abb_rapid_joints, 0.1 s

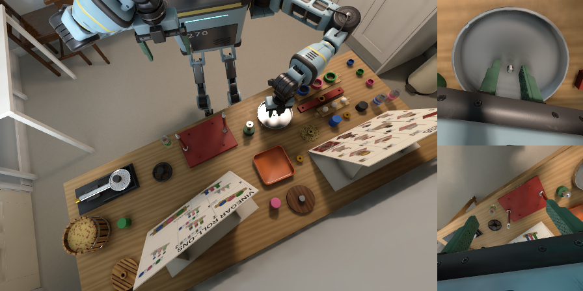R joints 145 30 -73 97 -60 115 -102, 412 -131 389, 0 0 -100, 0 100 0, 110. L joints 111 51 -96 108 83 -80 58, 482 249 16, 0 -1 -100, 0 100 -1, 32. Torso joints 395. Base. Camera 917 2 851, -36 -4 -93, 12 99 -9
T_ROB_R: MoveAbsJ [144.9,29.7,-72.7,97.5,-59.8,115.0,-101.6], vmax, fine, tool0;
T_ROB_R: g_MoveTo 110.0;
T_ROB_L: MoveAbsJ [111.4,50.9,-96.3,108.3,82.7,-80.3,58.0], vmax, fine, tool0;
T_ROB_L: g_MoveTo 31.5;
Set_torso [395.4];
Set_base [0.0,0.0,0.0];

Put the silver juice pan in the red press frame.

T_ROB_L: MoveAbsJ [111.4,50.9,-96.2,108.3,82.7,-80.3,57.5], vmax, fine, tool0;
T_ROB_L: g_MoveTo 0.0;
